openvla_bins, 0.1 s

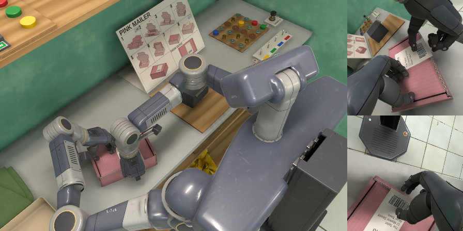R -141 167 1211, -25 8 96, 35 94 1, 41, tips 15 19 124, 23 75 126, 6 75 125, -10 40 66, -21 39 59. L -248 137 1224, -1 64 77, -81 44 -38, 38, tips 15 -20 124, 21 -73 125, 4 -73 125, -12 -75 122, -27 -76 109. Base. Camera 1117, -1 -63 -78

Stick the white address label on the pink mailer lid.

128 126 129 128 133 133 109 128 128 128 128 128 128 128 128 128 128 128 128 128 128 128 128 128 128 128 128 128 105 128 128 128 128 128 128 128 128 128 128 128 128 128 128 128 128 128 128
